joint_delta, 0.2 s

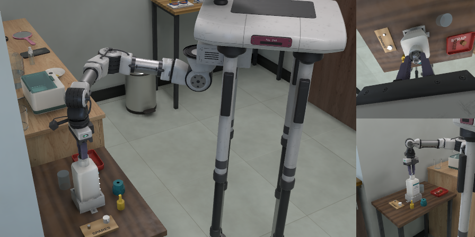R joints -4 99 -86 91 -81 94 -124, 588 422 228, 0 -1 -100, 65 -76 1, 24. Torso joints 601. Base. Camera 26 1685 1204, 15 -84 -53, -98 -18 1

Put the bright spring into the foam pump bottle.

R500500501500501500500509 B500500500
